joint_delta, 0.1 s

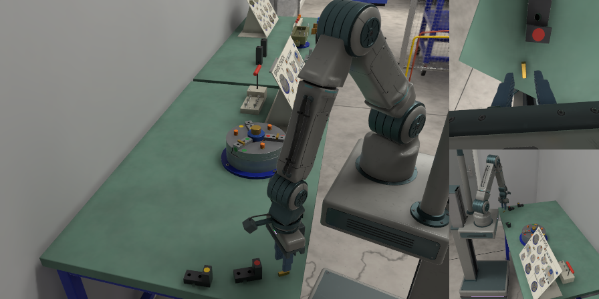R joints -67 35 2 125 -4 20 22, 205 376 893, 0 0 -100, 77 -64 0, 30. Torso joints 595. Base. Camera -47 1029 1679, 44 -71 -55, -86 -51 -4

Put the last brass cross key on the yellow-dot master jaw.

R505512503499502486499500 B500500500
